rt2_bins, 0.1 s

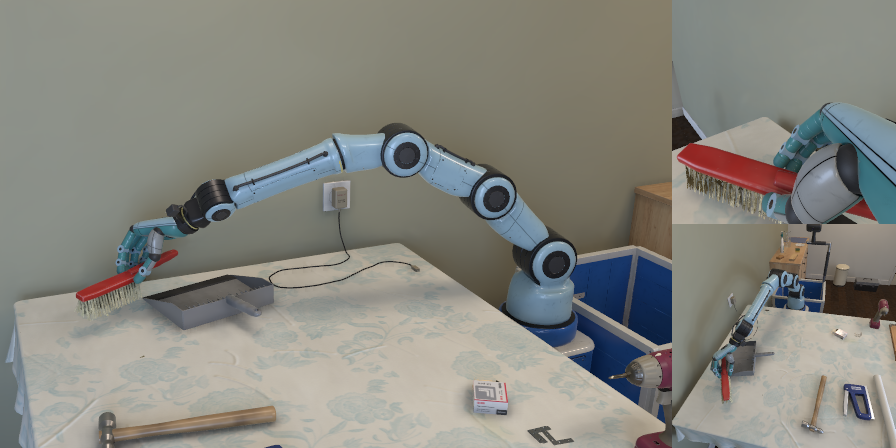R 1230 -242 108, 49 11 -87, 49 -85 16, 30, tips 19 31 148, 25 79 149, 5 79 149, -15 74 145, -33 76 130. Camera 1496 1451 815, -39 -86 -33, -91 41 1

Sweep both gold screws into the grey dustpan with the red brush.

0 126 145 128 129 128 121 221 128 128 128 128 128 128 128 128 128 128 128 128 128 128 128
